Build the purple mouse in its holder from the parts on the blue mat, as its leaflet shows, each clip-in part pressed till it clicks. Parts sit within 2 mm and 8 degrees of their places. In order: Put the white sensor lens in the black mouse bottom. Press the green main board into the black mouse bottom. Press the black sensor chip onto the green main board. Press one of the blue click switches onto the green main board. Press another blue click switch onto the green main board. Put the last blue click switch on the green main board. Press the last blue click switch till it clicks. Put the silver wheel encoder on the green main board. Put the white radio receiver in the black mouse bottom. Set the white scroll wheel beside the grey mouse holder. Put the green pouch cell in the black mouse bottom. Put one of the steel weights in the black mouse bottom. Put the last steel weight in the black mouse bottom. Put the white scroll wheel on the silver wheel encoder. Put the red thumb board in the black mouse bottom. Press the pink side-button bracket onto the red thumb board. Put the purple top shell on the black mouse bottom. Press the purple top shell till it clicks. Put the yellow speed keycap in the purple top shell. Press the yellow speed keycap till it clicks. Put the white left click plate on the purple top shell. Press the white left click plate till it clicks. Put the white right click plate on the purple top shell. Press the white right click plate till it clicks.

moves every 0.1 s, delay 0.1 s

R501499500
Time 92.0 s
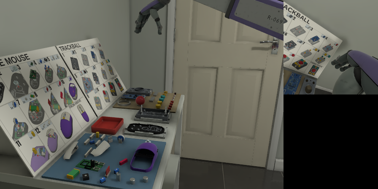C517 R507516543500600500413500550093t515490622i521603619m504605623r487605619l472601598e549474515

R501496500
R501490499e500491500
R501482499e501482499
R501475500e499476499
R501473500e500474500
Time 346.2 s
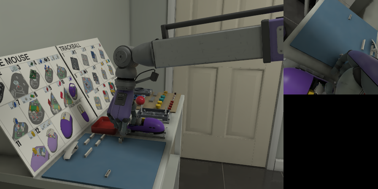C517 R492588444519589541463545419006t518530604i518566605m507536587r491532578l482533570e512526438

R502496500
R501495500
R501494500t499500500
R501493500t498500499
R501492500
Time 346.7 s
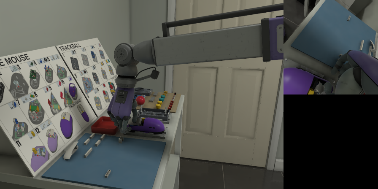C517 R492586444518589541463545419007t520529605i518566605m507536587r491532578l482533570e513524438

R501490500
R501488500t499500500
R501487500
R501488500
R501492500
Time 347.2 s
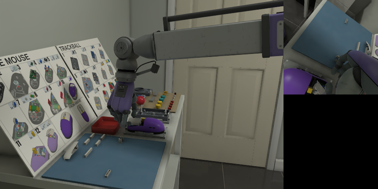C517 R492581444518589541463545419007t518529604i518566605m507536587r491532578l482533570e513520438

hold
hold
hold
R502498502500511504500t500497500i499503500
R502496503501522507500t500493501i499507500
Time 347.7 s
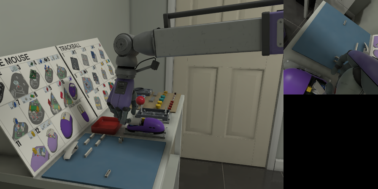C517 R492579444518589541463545419007t517529604i518566605m507536587r491532578l482533570e513518438

R503495504503526508500t499491502i498510500
R503496505504527508500t498490502i498510500
R503497505504527508500t498489505i498510506
R502497505505526507500t499490508i499509509
R502497505506526506500t499493507i499507508
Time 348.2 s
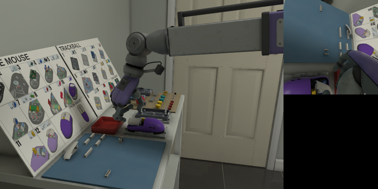C517 R493578447524590535423540450029t516514609i515581609m507536587r491532578l482533570e522517436

R502497505507526506500
R503498505507526506500
R503499505508527505500
R502499504508527503500
R501499504509526502500
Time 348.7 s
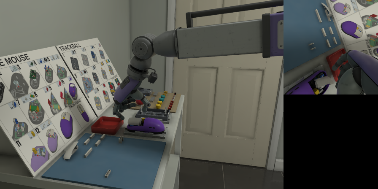C517 R494577449533589532406535498037t515509614i515586615m507536587r491532578l482533570e527518428

R501499505509526501500
R502499505509526501500
R502499506509526500500
R502499506509527498500
R501499506509527497500
